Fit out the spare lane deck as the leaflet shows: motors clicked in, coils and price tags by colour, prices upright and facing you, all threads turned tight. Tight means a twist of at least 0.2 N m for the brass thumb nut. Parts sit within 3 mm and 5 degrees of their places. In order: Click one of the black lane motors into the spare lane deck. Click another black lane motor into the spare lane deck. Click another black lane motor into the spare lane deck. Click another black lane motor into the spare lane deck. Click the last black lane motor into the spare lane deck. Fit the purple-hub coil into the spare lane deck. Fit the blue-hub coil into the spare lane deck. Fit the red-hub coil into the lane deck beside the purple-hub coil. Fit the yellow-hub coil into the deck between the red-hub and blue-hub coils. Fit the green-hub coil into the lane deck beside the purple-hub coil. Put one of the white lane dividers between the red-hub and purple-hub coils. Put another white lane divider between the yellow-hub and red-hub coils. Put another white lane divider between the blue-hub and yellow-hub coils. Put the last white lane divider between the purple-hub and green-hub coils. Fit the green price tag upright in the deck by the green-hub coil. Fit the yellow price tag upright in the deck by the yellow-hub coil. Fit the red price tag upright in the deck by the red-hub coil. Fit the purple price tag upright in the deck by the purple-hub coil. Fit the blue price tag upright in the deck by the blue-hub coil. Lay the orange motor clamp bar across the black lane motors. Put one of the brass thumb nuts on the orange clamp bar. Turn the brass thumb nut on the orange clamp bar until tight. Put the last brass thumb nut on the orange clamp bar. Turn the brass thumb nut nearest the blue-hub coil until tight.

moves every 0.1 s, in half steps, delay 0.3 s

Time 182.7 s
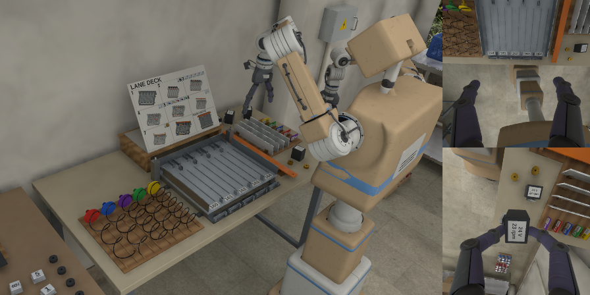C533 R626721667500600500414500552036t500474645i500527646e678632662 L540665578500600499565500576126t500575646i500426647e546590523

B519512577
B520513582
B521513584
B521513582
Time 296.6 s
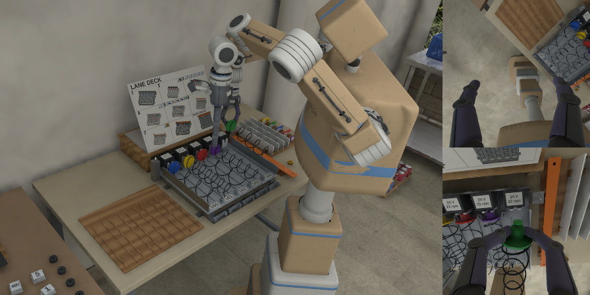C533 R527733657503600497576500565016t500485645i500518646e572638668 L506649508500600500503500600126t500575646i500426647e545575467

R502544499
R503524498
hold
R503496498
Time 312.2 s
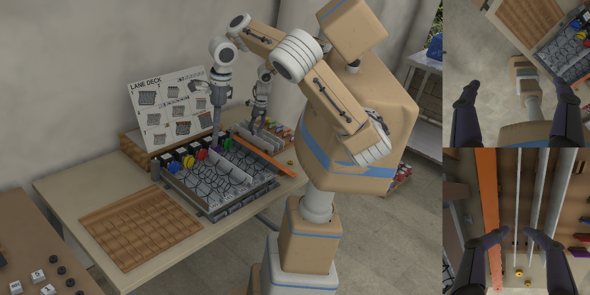C533 R563754684500600500573500568022t500480646i500519646e592636674 L506649507500600500503500600126t500575646i500426647e545575467

R503520498t500504500i500495500e479516493
R502510496e491508495
Rt500504500i500495500e496506498
Rt500504500i500495500
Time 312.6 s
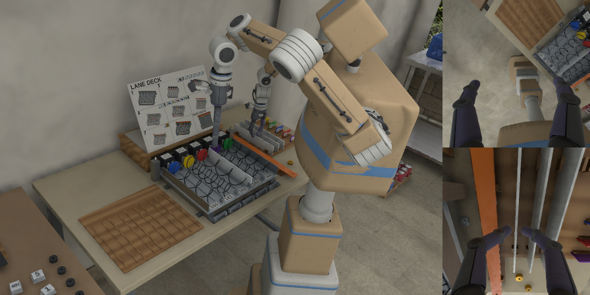C533 R563759684500600500573500568015t500484645i500516646e588639673 L506649508500600500503500600126t500575646i500426647e545575467

Ri500495500
R502496499t500504500i500495500
Rt500504501i500495500
Rt500502499i500496498
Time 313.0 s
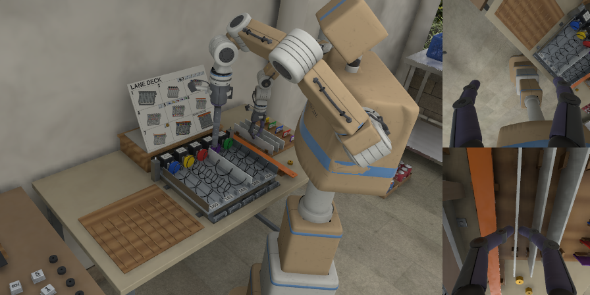C533 R563760684500600500573500568005t500489645i500510647e587640673 L506649508500600500503500600126t500575646i500426647e545575467

Rt500507496i500487493
Rt500513493i500479488
Rt500515492i500478487
R503484498i500478488
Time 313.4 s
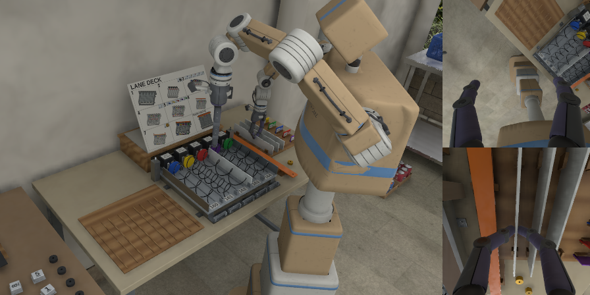C533 R563760684500600500573500568000t500491646i500507646e587640673 L506649507500600500503500600126t500575646i500426647e545575467

R502464496
R500438497
R501414494
R491406482
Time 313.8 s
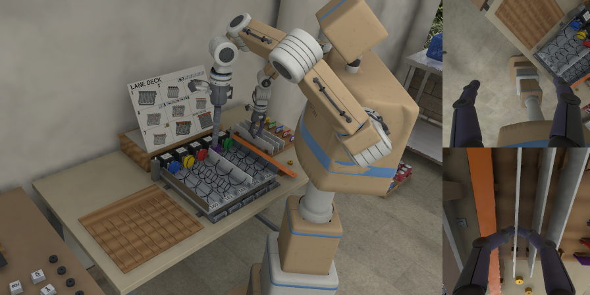C533 R563758684500600500573500568000t500492645i500507646e589638674 L506649508500600500503500600126t500575646i500426647e545575467

R475412461
R457418437
R443418420
R439422411
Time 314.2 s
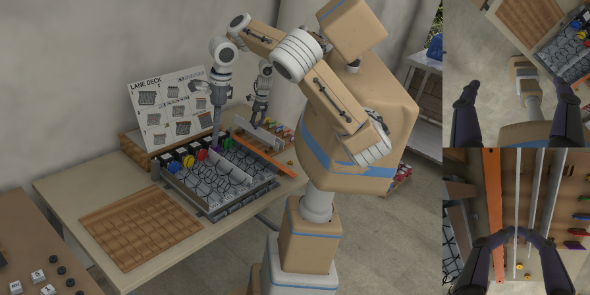C533 R562743682499600501573500568000t500492645i500507646e599630676 L506649508500600500503500600126t500575646i500426647e545575467

R439428408
R440450402
R436480395500500497500e399506480
R432502383
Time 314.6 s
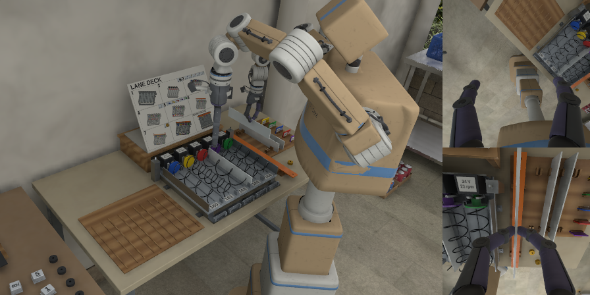C533 R550727666499600501573500568000t500492645i500507646e594629675 L506649507500600500503500600126t500575646i500426647e545575467

R434510379
R443512377499500498500
R446514375
R452514375e397518423
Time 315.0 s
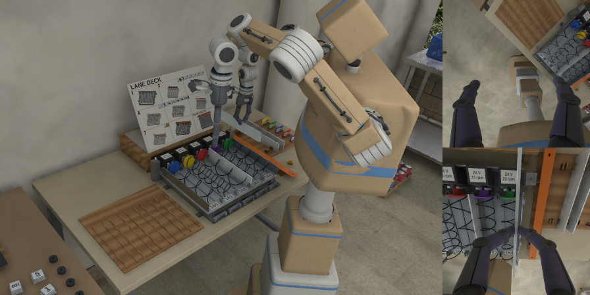C533 R535724642501600501573499568000t500492645i500507646e572631669 L506649508500600500503500600126t500575646i500426647e545575467

R453514370e396504408
R456512375500500500500
R460512382
R470520402
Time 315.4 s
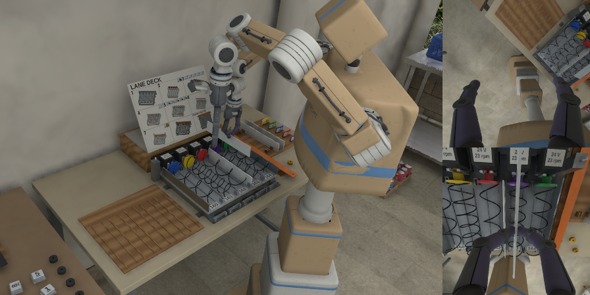C533 R525727620502600501573498568000t500492645i500507646e550634654 L506649508500600500503500600126t500575646i500426647e545575467

R480534432
R492548463
R499554486
R502542496
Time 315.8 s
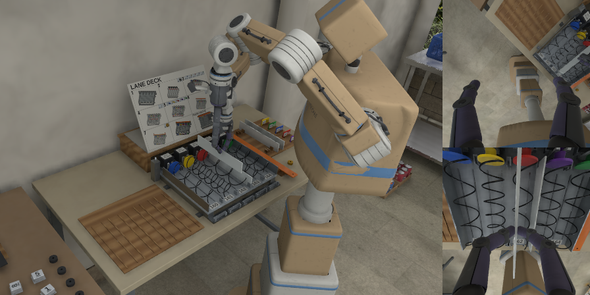C533 R516732598502600501573497568000t500492645i500507646e538638636 L506649507500600500503500600126t500575646i500426647e545575467

R503518500
R503502500
hold
hold
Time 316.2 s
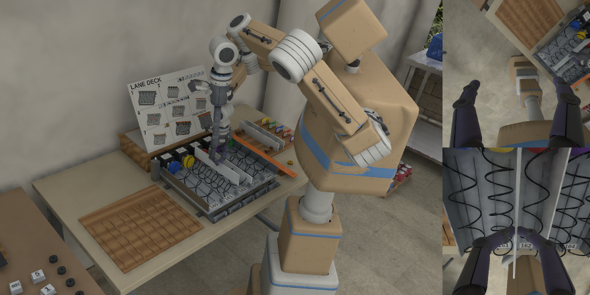C533 R516742595502600501573498568000t500492645i500507646e538644633 L506649508500600500503500600126t500575646i500426647e545575467

hold
R502500499
R503506500502500499500
R503514500498500494500
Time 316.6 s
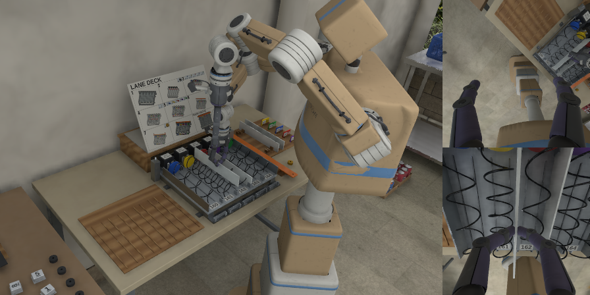C533 R516742595502600501573498568000t500492645i500507646e538644633 L506649507500600500503500600126t500575646i500426647e545575467

R503518500495500494500
R503514500494500495500
R505506504
R508502504496500498500
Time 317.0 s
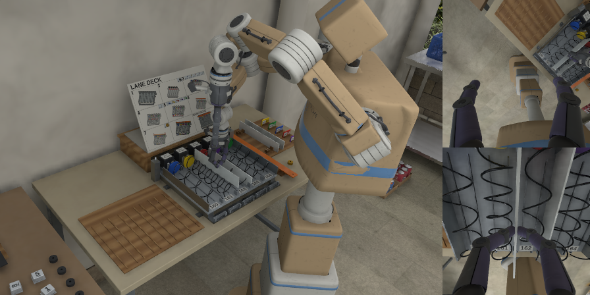C533 R516745595505600499573497568000t500492645i500507646e538646632 L506649507500600500503500600126t500575646i500426647e545575467

R508500504
R503504500
R500508500504500502500
R499510498506500505500
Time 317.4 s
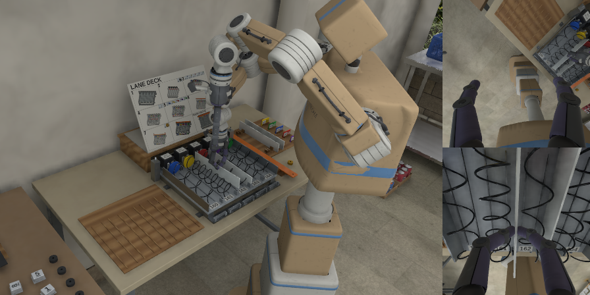C533 R517746596507600497573497568000t500492645i500507646e539647634 L506649508500600500503500600126t500575646i500426647e545575467

R498506501509500508500
R497502500508500507500
R498500497506500505500
R496500495
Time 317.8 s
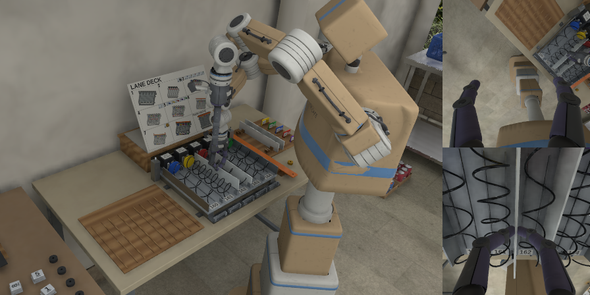C533 R516749596504600500573497568000t500492645i500507646e539648632 L506649507500600500503500600126t500575646i500426647e545575467

R496500495501500502500
R500500500
R504500505
R508498507i500479489
